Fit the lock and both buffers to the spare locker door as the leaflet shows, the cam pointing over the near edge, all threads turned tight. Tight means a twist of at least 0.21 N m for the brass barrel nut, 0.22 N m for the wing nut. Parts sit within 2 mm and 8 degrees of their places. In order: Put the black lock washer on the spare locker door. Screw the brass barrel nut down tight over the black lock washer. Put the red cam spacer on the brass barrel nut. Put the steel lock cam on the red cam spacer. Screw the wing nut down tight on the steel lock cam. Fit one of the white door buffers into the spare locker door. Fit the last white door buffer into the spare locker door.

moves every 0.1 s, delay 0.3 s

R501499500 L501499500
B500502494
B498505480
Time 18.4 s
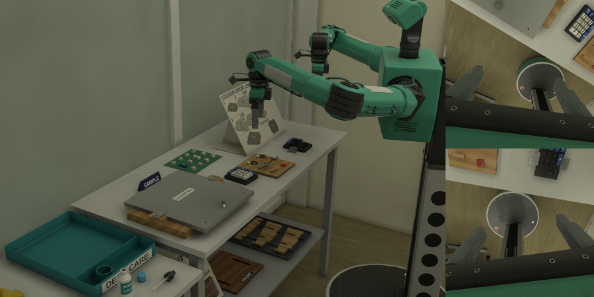C522 R601674832500600500524500597110e630632918 L528667720500600500524500597110e587624647

L502499501 B497510462
B496514448
B496517441
B495517440
R501500500 B496515447
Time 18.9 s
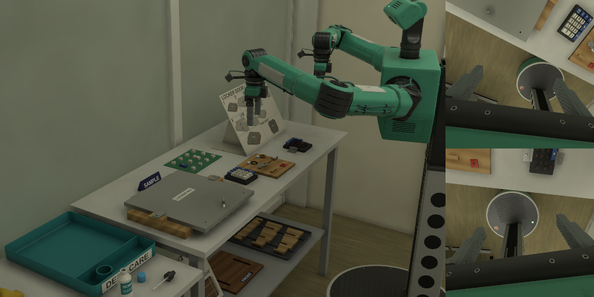C522 R607674836500600500533499594110e645632919 L524667732500600500533500594110e575624654

B497510461
B499505480
hold
hold
hold
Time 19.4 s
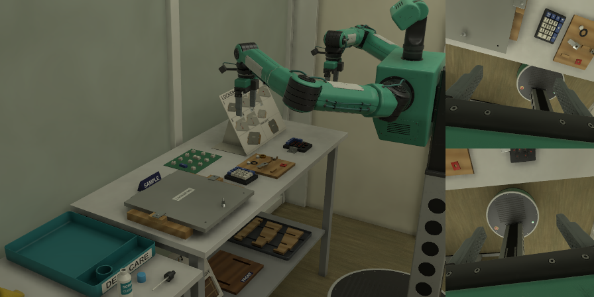C522 R618674841500600500548499588110e668632918 L520667752500600500548500588110e558624666

hold
R504499506 L505503504
R507499515 L509510510
R511500527 L515519520500501500500
R515500538 L520526528500502500500
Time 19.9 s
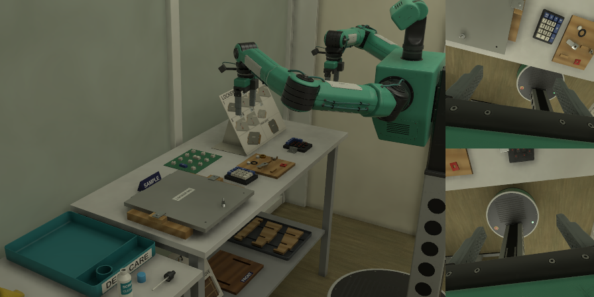C522 R619674842500600500548499588110e670632918 L520667753500600500548500588110e557624667

R519500549 L525533534500502500500
R522499555e563510510 L529538538500502500500e485506528
R523499558e564509506 L530540540500502500500e485505531
R523499558e561509502 L530540540500502501500
R522500558 L530541539501502500500
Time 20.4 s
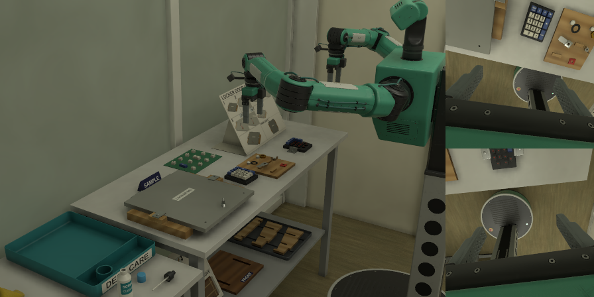C522 R627675864500600500548500588110e695637924 L531683768500600499551500586110e552627677

R521499557 L529541539501502500500
R520499552 L528541539501502500500
R517499544 L528540538501502500500
R513499533 L527537535501502500500e492516543
R509499523 L524533531e495513542
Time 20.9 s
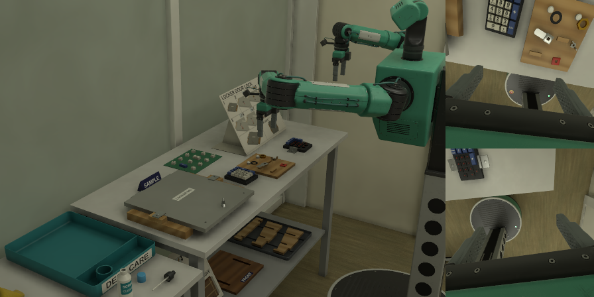C522 R639675895500600500548500588110e725642922 L547706790500600499554501584110e544633697

R506499514 L518525524500501500500e497512533
R504498508 L513518516500501500500
R502498504 L509511510501501500500
R501498501 L506507505
R501499500 L503503503
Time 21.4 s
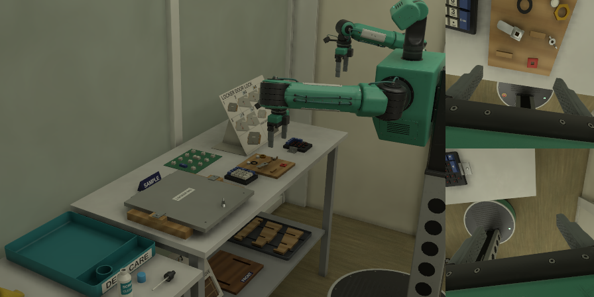C522 R644675907501600500548500588110e732644920 L559722805500600499556501583110e542641716

R501499499500500501500 L502502501
L502501500
L501500499
hold
hold
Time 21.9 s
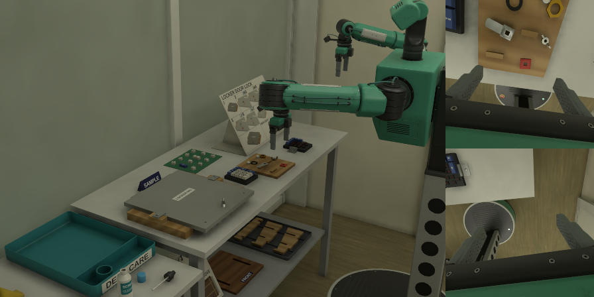C522 R644675908500600500548500588110e733644919 L560725807500600500556500583110e542642719

hold
hold
R501498497 L501498498
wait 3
L495503500500497500460
L487506502500493500460
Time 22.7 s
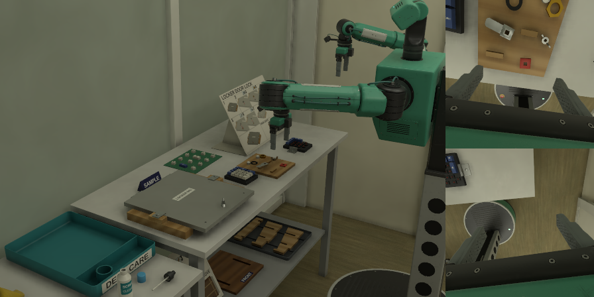C522 R644674908500600500548500588110e733644920 L561724807500600500556500583110e542642719

L476512506500486500460
L467516509500481500464
L461519510500478501500
L461519510500478501500
R501498498 L469516508501482501500
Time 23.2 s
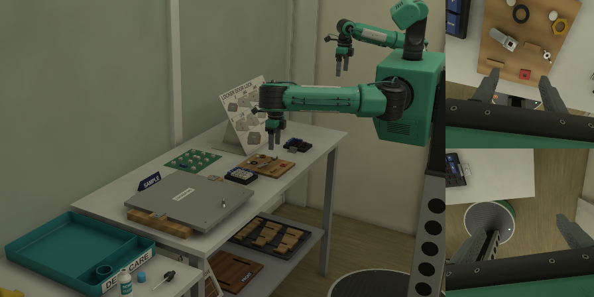C522 R644674908500600500548500588110e733644920 L553728810500600500543500590051e542644720

L478511506501487501500
L486506503500491501500
L491504501500494500500
L494502500
L496500500501498500500
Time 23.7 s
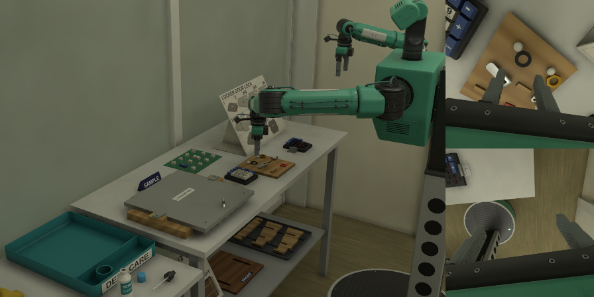C522 R644674908500600500548500588110e733644920 L536737815499600499511501599044e543652726

hold
hold
hold
L501507499
L501515500e501506509
L501520500e502510508
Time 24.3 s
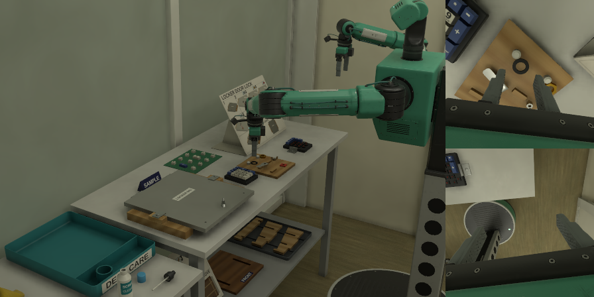C522 R644674908500600500548500588110e733644920 L534738816500600500507500600044e543652727

L500519500500500501500e502511506
L501516499
L501511499
L501507499
L500504498
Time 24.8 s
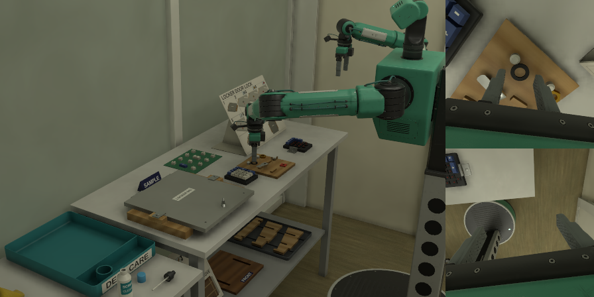C522 R644674908500600500548500588110e734643919 L534747816499600500507500600044e543657729

hold
hold
L501499499500500500484
hold
hold
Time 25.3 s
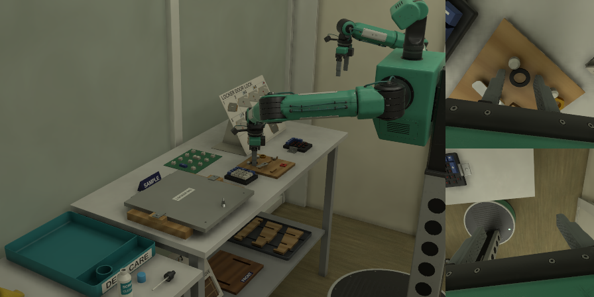C522 R644674908500600500548500588110e734643919 L534749816499600500507500600044e544658730

hold
L500498499
L500493499500500500496
L500487499
L501482498
L501481498
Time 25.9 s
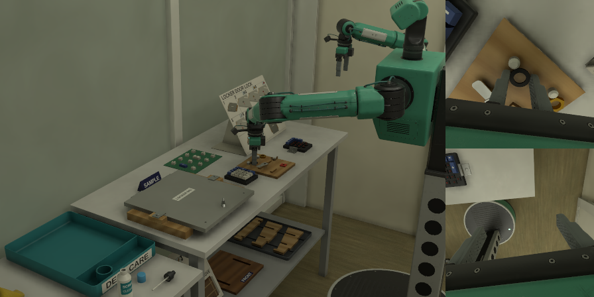C522 R644674908500600500548500588110e733643919 L534749816499600500507500600031e544658730

L501484499
L501488500
L501493499
L500496498
L500497498
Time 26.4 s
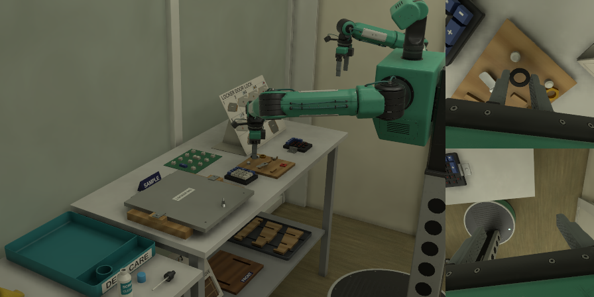C522 R644674908500600500548500588110e734643919 L534741816499600500507500600031e543654728

hold
hold
hold
L501493499
L500485496500498500500
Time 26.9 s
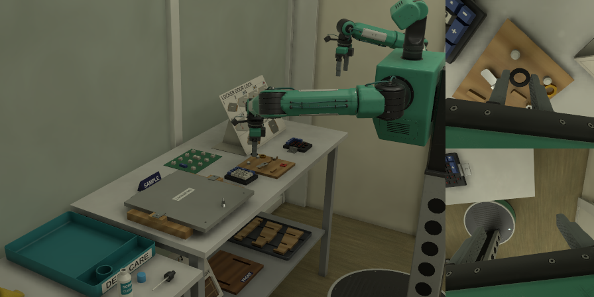C522 R644674908500600500548500588110e734643919 L534739816499600500507500600031e543653728

L496477485500492500500
L493474472500486500500
L488481456501477500500
Re497501501 L484490444501469500500e501490451
L483496438500466500500
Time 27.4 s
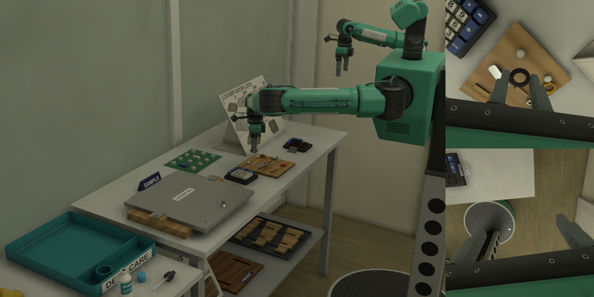C522 R644674908500600500548500588110e733643920 L533731811499600499496501600031e542648721

L483496438500466500500
L483496439500466499500
L482496439500466499500
L482496439500466500500e515495454
L483496439500466500500
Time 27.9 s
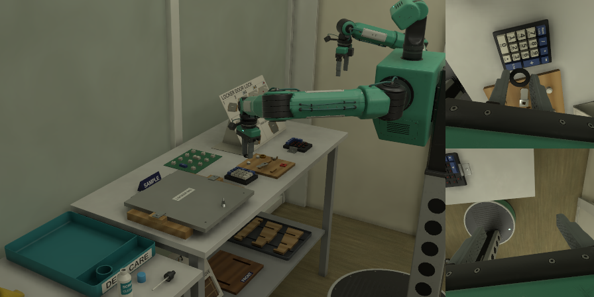C522 R644674908500600500548500588110e733644919 L524728783499600500445499583031e543645698

L483495439500466500500
L483496438500466500500
L483496438500466500500
L483496439500466500500e521500467
L482496439500466500500e521499470
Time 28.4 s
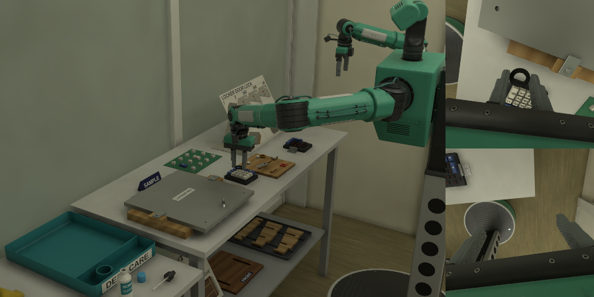C522 R644674907500600500548500588110e733644920 L512726747499600500404499527031e554644667

L483496440500467500500e520501474
L485497444499470500500e517503479
L486497451499473500500e514503484
L490499464500479500500e509501490
L493501475500486500500e505500495
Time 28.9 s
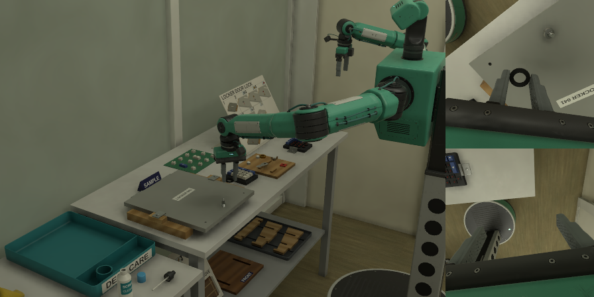C522 R644674907500600500548500588110e733644920 L502724715500600500406500466031e566645650

L497504486500492500500
L499506495
L500506498
L501503499500500501500
L501501500
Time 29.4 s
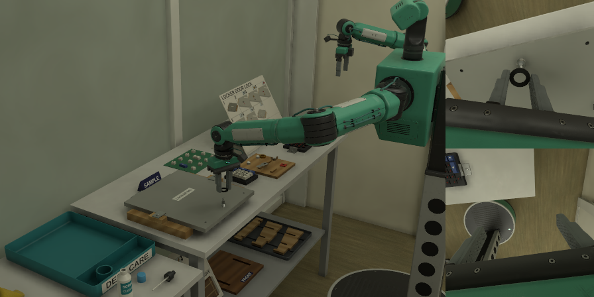C522 R644674907500600500548500588110e733644920 L498726703500600500417500445031e569645647

hold
hold
hold
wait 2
L502499501
hold
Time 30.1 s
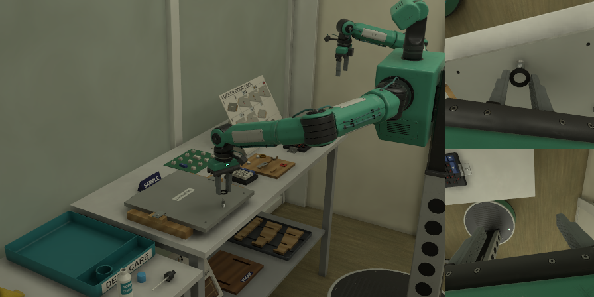C522 R644674907500600500548500588110e733644920 L497727703499600500417500445031e569645647

L501499501
hold
hold
hold
L501501499
L501503498
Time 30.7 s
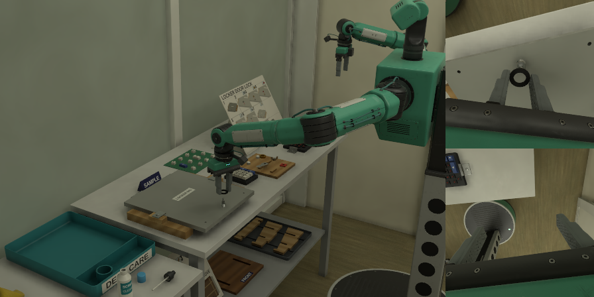C522 R644674907500600500548500588110e733644920 L498727704499600500417500445031e569645647

L500504498
L500504499
L501504500
L501504500
L501504499
L501505499
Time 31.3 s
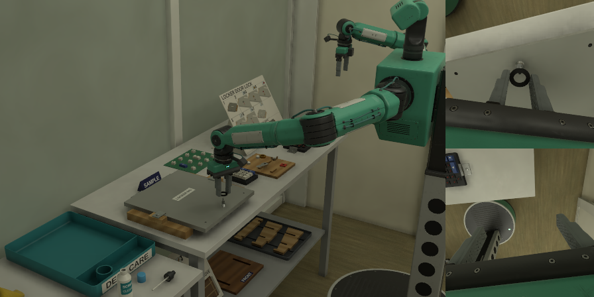C522 R644674907500600500548500588110e733644920 L497729703499600500417500445031e568646647

L501505500
L501505500
L501504500
L501504500
L501504500
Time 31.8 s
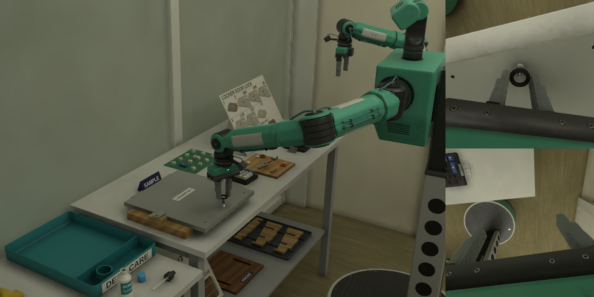C522 R644674907500600500548500588110e733644920 L497732703499600500417500445031e568647648

L501504499
L501505499
L501505499
L501505500
L501504500
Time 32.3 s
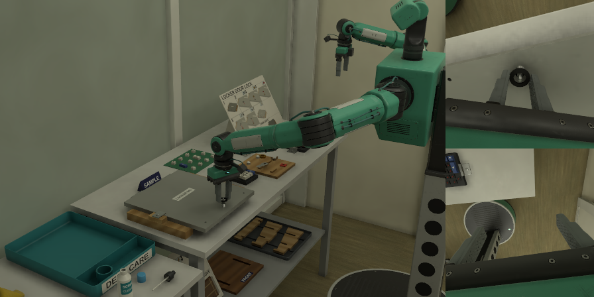C522 R644674907500600500548500588110e733644920 L497735703499600500417500445031e567647648

L501504500
L501504500
L501504500
L501505500
L501504500
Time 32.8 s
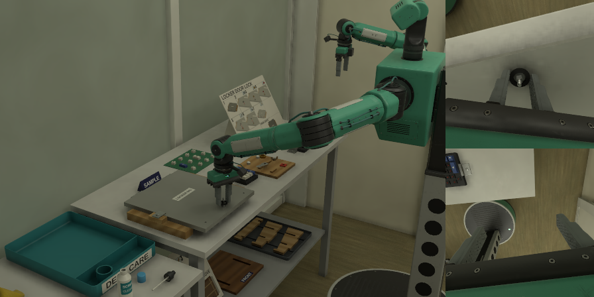C522 R644674907500600500548500588110e733644920 L497738703499600500417500445031e567648649

L501503499
hold
hold
L501499500
L501500500
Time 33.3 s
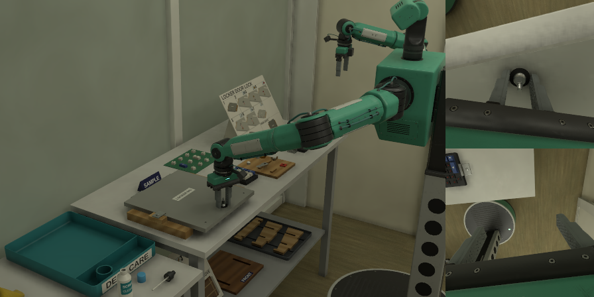C522 R644674907500600500548500588110e733644920 L497741703500600501417500445031e566649650

L501501500
hold
L501499500
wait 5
L501499500500500500510
hold
hold
hold
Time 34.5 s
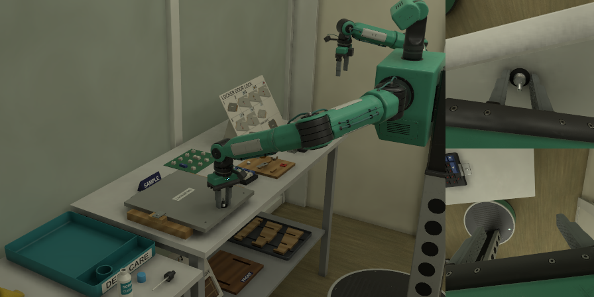C522 R644674907500600500548500588110e733644920 L497741703499600500417500445031e566649650

L501496500
L501489501
L503479504500499500500
L506468513500497500500
L510466527500493500500
L516477545500488500500
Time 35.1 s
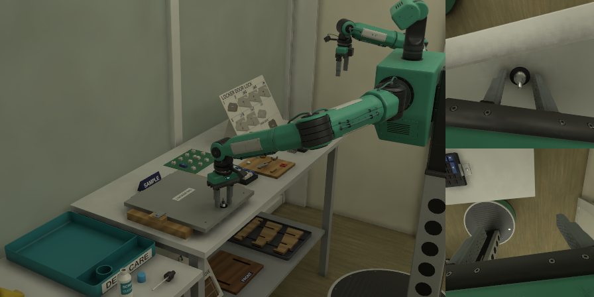C522 R644674907500600500548500588110e733644920 L497739703500600500417500445041e566648649

L520489558500485500500e481495523
L523498563500484500500e476495530
L523501564500484500500
L523502563500484499500
L523502563500484499500
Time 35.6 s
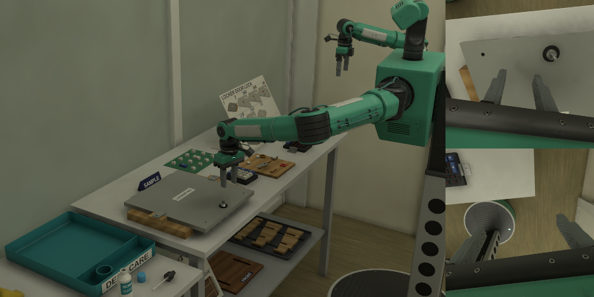C522 R644674907500600500548500588110e733644920 L505727725499600500429499430041e561645656

L522501563501484500500e477501542
L522501563501484500500e478500546
L522501562500484500500e479501551
L523502563500484500500e482501552
L523502563501484500500e484504555
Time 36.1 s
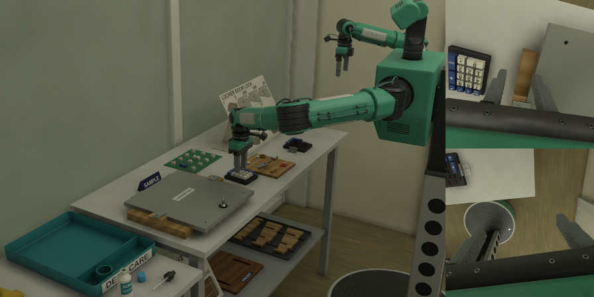C522 R644674907500600500548500588110e733643920 L518728759500600500452500412041e549645677

L522502562500484500500e488505557
L522501562500484500500e491505558
L523502562501484500500e495505560
L522501562501484500500
L522501561500484500500
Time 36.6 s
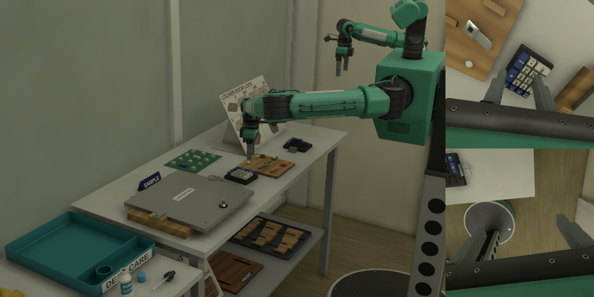C522 R644674908500600500548500588110e734643919 L529729789500600499478499403041e543646701

L521502557500485500500
L518505549501487501500
L512511533501491501500
L507515518501495500500
L502514506
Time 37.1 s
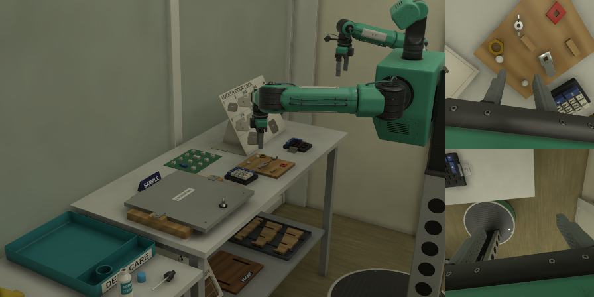C522 R644674908500600500548500588110e733644920 L543731825500600499509499400041e545650737

L500510500
L500506499
L501503499500500500500
L501501499
hold
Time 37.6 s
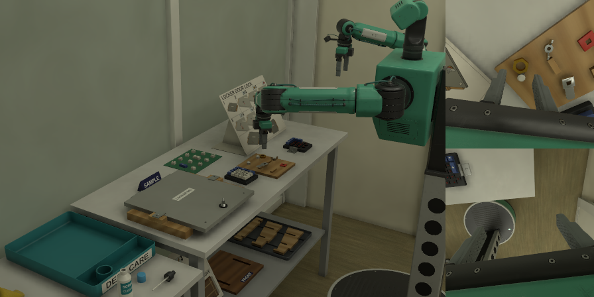C522 R644674908500600500548500588110e733644920 L545737833500600500516500401041e546654743

hold
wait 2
L500499498
L500499497
hold
hold
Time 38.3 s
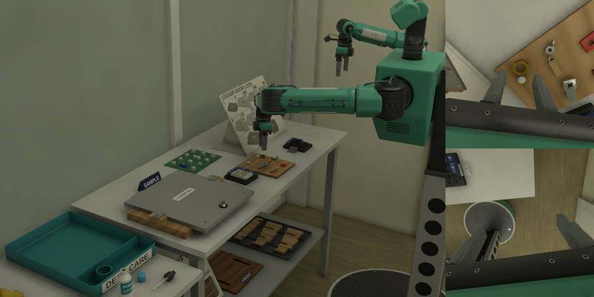C522 R644674908500600500548500588110e733644920 L545739833500600500516500401041e546655743

L501506498
L501513498
L501518498
L501518499
L501515499
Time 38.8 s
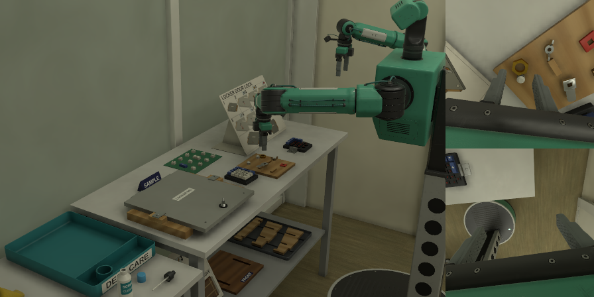C522 R644674908500600500548500588110e733644920 L545740833500600500516500401041e546655743

L501510499
L501506498
L501503498
hold
hold
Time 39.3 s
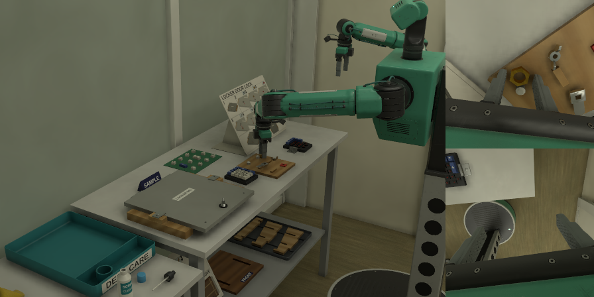C522 R644674908500600500548500588110e733644920 L546749832500600500516500401041e547660744

L500499499500500500479
hold
hold
hold
hold
hold
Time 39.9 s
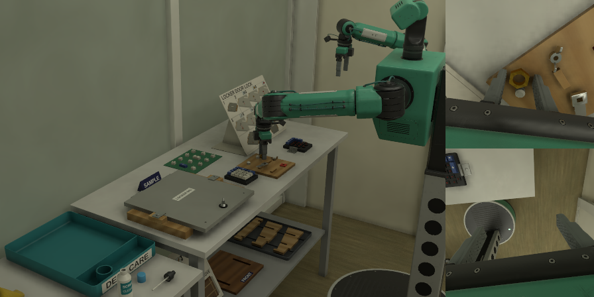C522 R644674908500600500548500588110e733644920 L545749832500600500516500401041e547661744

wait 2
L500498499
L501493499
L501486499500500500490
L501482498
L501481498
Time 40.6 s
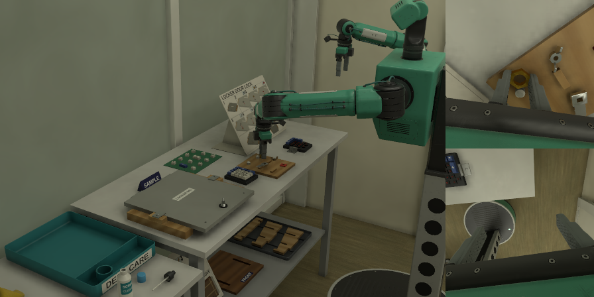C522 R644674908500600500548500588110e733644920 L545749832500600500516499401027e547660744

L500484499
L500488499
L501493499e500494501
L501495499
hold
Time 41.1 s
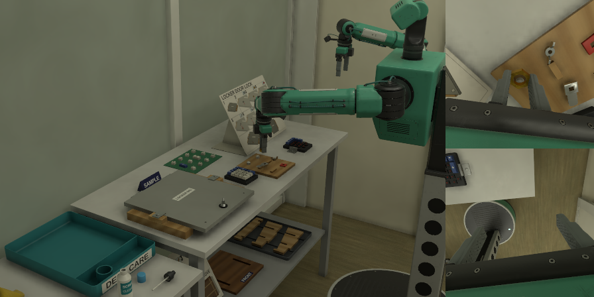C522 R644674908500600500548500588110e733644920 L545741832500600500516499401027e546656743

hold
L500499498
hold
L500498498
L501492498
